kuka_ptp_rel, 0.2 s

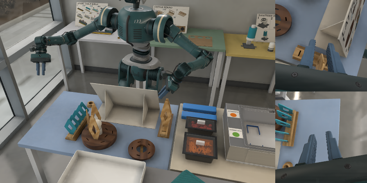R joints 47 50 -26 81 -108 73 -20, 610 -362 314, 55 32 -77, 50 -87 -1, 21. L joints -3 62 9 106 -87 82 -54, 404 363 252, 23 -52 -82, -91 -42 1, 24. Torso joints 495. Base. Camera 1473 817 1055, -72 -41 -56, -48 88 -2

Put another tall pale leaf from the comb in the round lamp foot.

R: PTP_REL {A1 0.05, A2 -0.06, A3 -0.04, A4 -0.11, A5 -0.02, A6 0.00, A7 -0.04}
L: PTP_REL {A1 -4.99, A2 1.96, A3 4.36, A4 -1.22, A5 1.97, A6 3.92, A7 -7.34}
